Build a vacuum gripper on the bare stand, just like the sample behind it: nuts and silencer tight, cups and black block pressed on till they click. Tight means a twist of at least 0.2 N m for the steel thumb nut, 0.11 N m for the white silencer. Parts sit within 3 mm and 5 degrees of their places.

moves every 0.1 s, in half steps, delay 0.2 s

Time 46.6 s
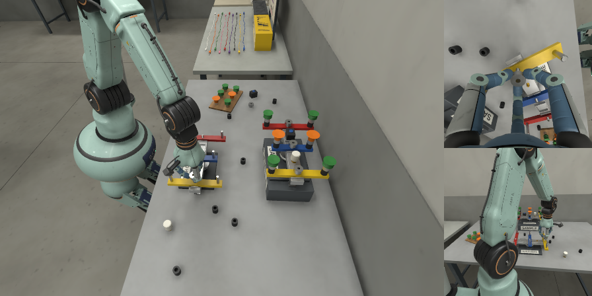C546 R470652364499600500454500589021t500482646i516509646m484509646e427529409

hold
hold
Rt500506498
hold
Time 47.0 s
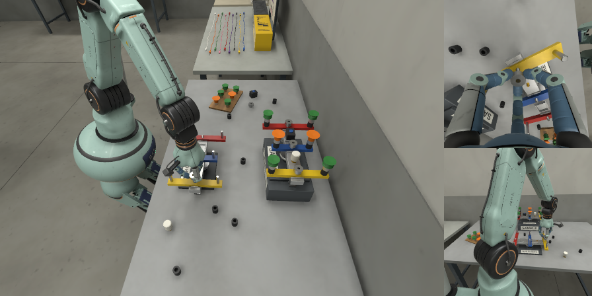C546 R470652363500600500454500589021t500482646i516510646m484509646e427529409

hold
R500502500
R501504498
R501506498
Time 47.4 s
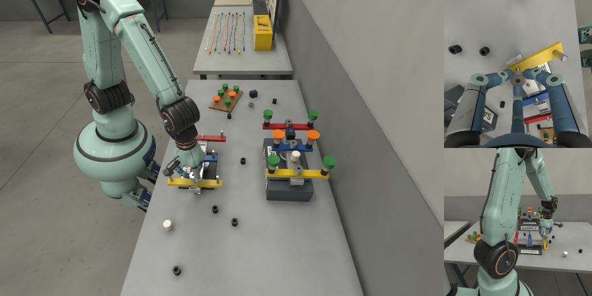C546 R470652363500600500454500589021t500482646i516509646m484509646e427529409

R500508500
R499508502
R500508500
R500510500
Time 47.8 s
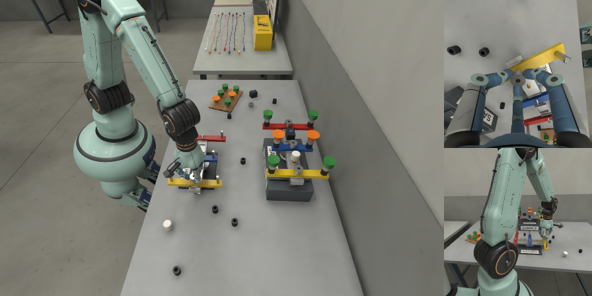C546 R471654363500600500454500589021t500482646i516509646m484509646e428529408

R500510500
R500506500
hold
R500500500t500508497i490494496m511494495
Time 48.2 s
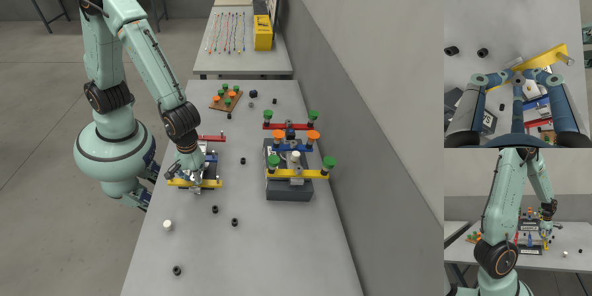C546 R471656363500600500454500589021t500482646i516509646m483509646e429530407

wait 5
R500500500500548500500
R500500500500598500500
R500500500500614500500t500508496i489495494m511493494
R500500500500614500500t500509496i487494494m512492494
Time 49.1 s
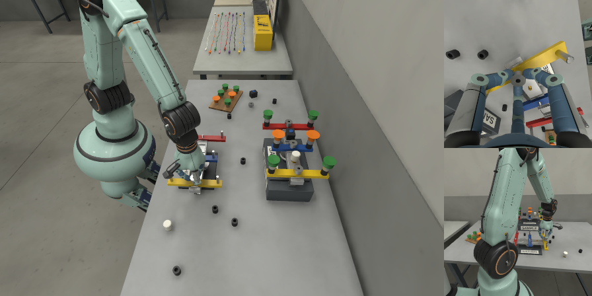C546 R471656363500600500479500598021t500482646i516509647m484509646e429530407

R500502500501616498500
R500500500501616498500i487495494
R500500500502616501500
R501500498502614501500
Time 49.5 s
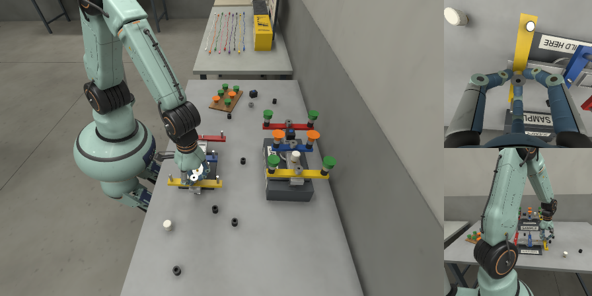C546 R470656363500600500561500579020t500482646i516509647m484509646e429530407

R501500498500616500500
R501500498498616499500
R501500498501614498500
R500500497501614498500
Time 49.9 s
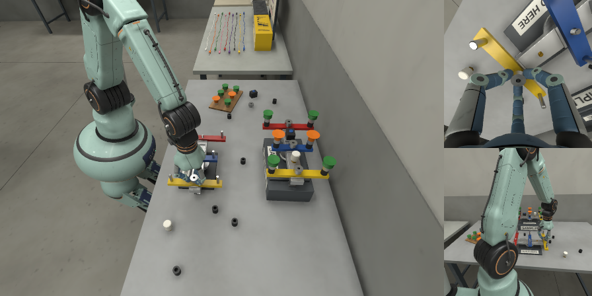C546 R470656363499600500600501503020t500482646i516509647m484509646e429530407

R500500497500614500500
R501500498500614500500
R500500497500616500500
R498500499500616500500
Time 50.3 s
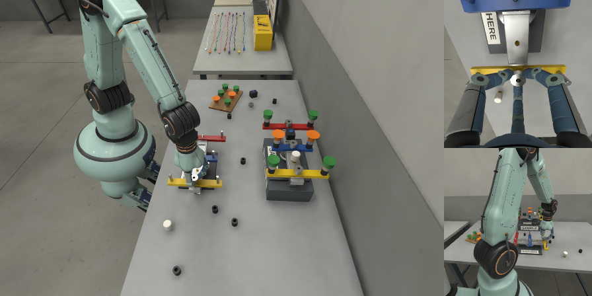C546 R470656364500600500566500425020t500482646i517509647m484509646e429530407

R498500499501614498500
R498500499501616498500
R498500499500616500500
R498502499500616500500
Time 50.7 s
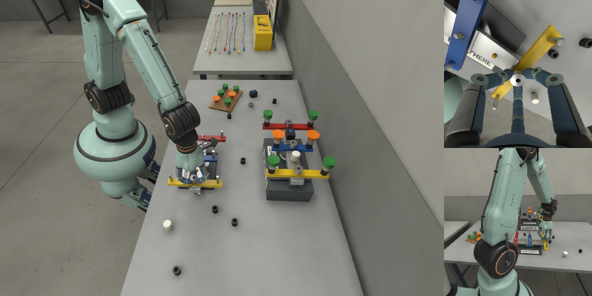C546 R471656363501600501485501401020t500482646i517509647m484509646e429530407

R498500499500614500500
R498500499500616500500
R500502500500614500500i486497494m511492494
R500500500500614500500
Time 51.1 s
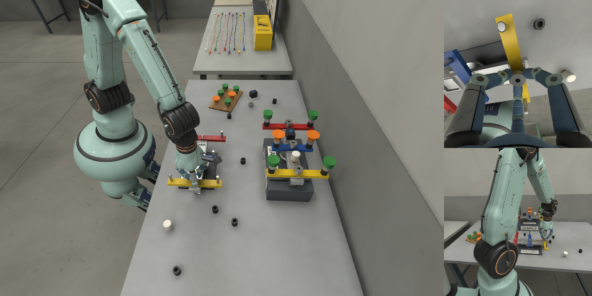C546 R471656363501600500420501441020t500482646i516508647m484509646e429530407

R498500499500614500500
R500502500500608500500t500507497i490497496m509494496
R499500502500570500500t500502499i497499499m504498499
R500500500500528500500t500499500i501500500m500501500
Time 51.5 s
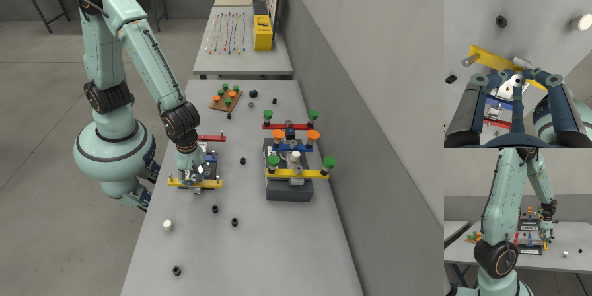C546 R471656363500600499406500534020t500482646i515510646m483508646e429530407

Rt500497500i503501500m498502500
Rt500497500i503502500
hold
Rm499500500
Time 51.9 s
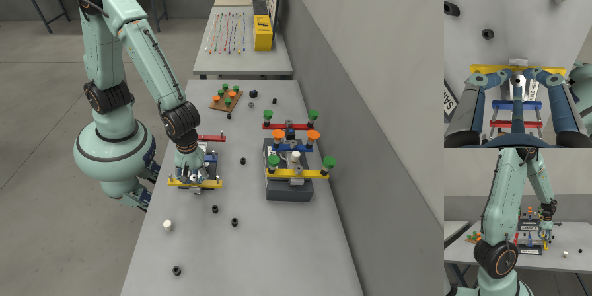C546 R471656363500600499416500554025t500479647i518510647m482510647e429530407

R500500500500492500500m499501500
R500500500500452500500
R500500500500408500500
R500500500500390500500
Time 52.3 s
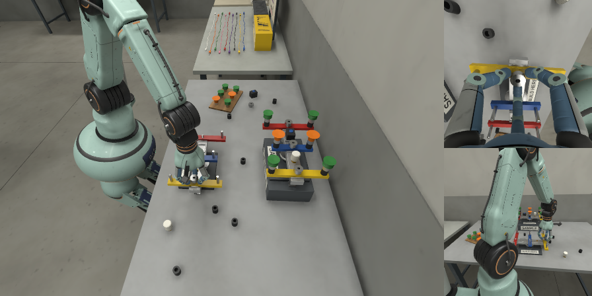C546 R471656363500600499408500539028t500478647i519511647m480511647e429530407

R500500500500386500500
R500500500499386502500
R500500500499384502500
R500500500500384500500
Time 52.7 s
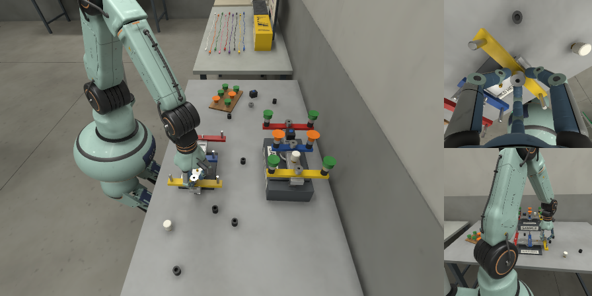C546 R471656363500600500410500456029t500478647i519511647m480511647e429530407

R500500500500386500500
R500500500500384500500
R500500500500384500500
R498500499500386500500
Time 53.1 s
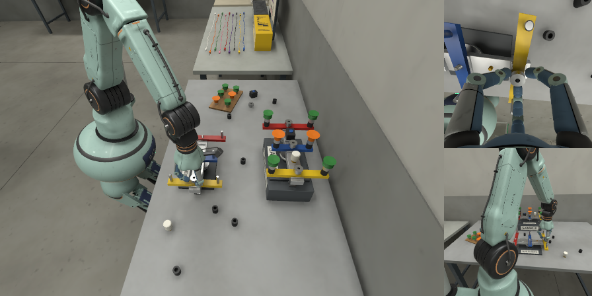C546 R471656363500600500477500403029t500478647i519511647m480511647e429530407

R498500499500384500500
R500500500500386500500
R500500500499386502500
R500500500499384502500
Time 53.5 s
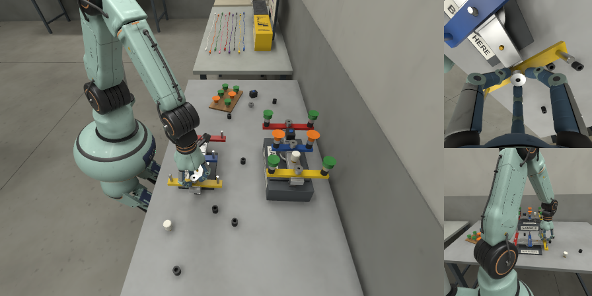C546 R470656363500600501560500420029t500478647i519511647m480511647e429530407

R500500500500386500500
R500500500500384500500
R500500500500386500500
R502500501500384500500
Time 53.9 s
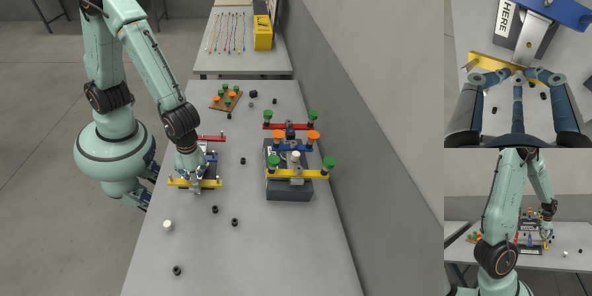C546 R470656363500600500600500496029t500478647i519511647m480511647e429530407

R500500500499384502500
R500500500497386500500
R500500500500384500500
R500500500500386500500
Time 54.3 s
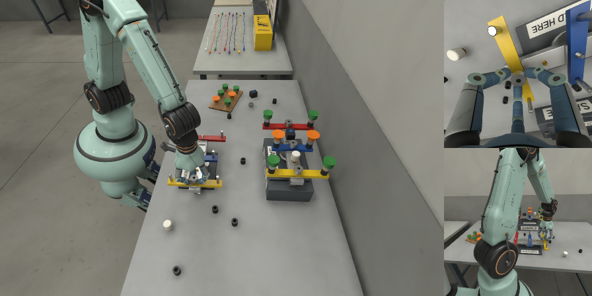C546 R470656363500600500567500574029t500478647i519511647m480511647e429530407

R500500500500386500500
R500500500500384500500
R500500500498394499500t500505500i495497500m505498500
R500500500498432499500
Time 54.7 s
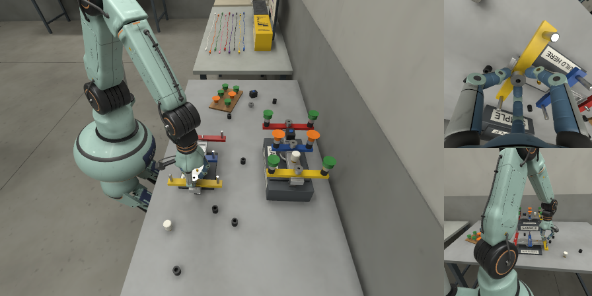C546 R470656363500600500485500599029t500478647i519511647m480511647e429530407

R499500502500472500500t500505500i495497500m505497500
Rt500501499i498499499m502499499
Rt500505498i494496497m507497497
Rt500509496i489493494m512495494
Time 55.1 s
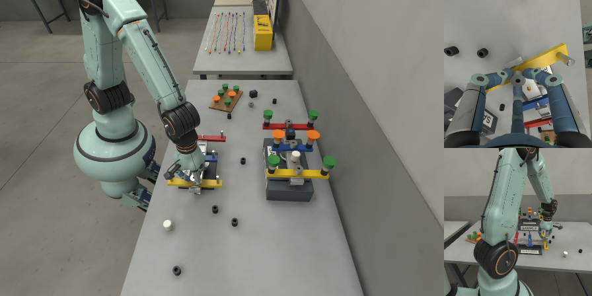C546 R470656363500600500454500589023t500480647i516510648m482509648e429530407

Rt500511495i487492493m514494493
R500500500500508500500
R500500500500548500500
R500500500500592500500t500509497i490494495m511495495
R499500502500612500500t500507497i490495495m509494495
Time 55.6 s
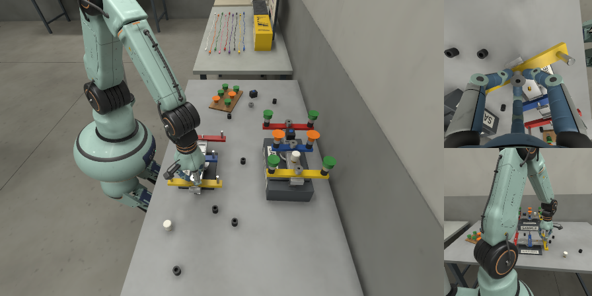C546 R470656363500600500469500595020t500482646i516508647m484510647e429530407

R499500502500614500500t500508496i489495494m510493494
R500500500502614501500t500510496i487495494m512492494
R502500501503616500500i487494494
R502500501501616498500t500510496
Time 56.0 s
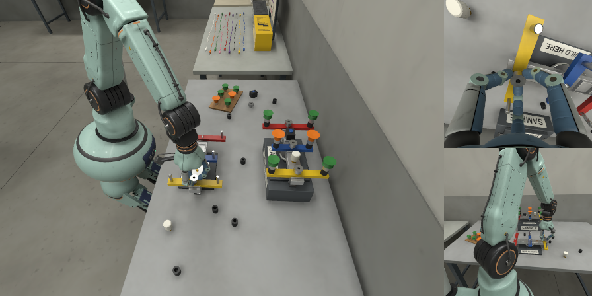C546 R470656363499600500552500585021t500481646i516508647m484510646e429530407

R500500500500616500500
R502500501500616500500i487494493
R502500501500614500500
R500500500501616498500
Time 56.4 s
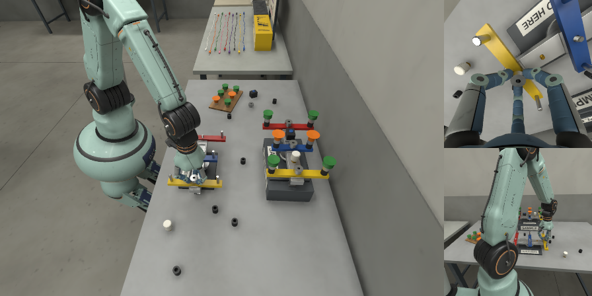C546 R470656364500600500599500515020t500482647i516508647m484509647e429530407

R501500498501616498500
R501500498500616500500
R501500498500616500500
R501500498501616498500
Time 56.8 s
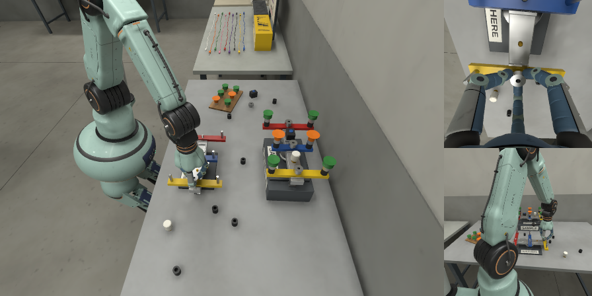C546 R471656364500600500574500433020t500482647i516508647m484509647e429530407

R501500498501614498500
R501500498500614500500
R501500498500616500500t500510495i486495494m511492494
R501500498500616500500
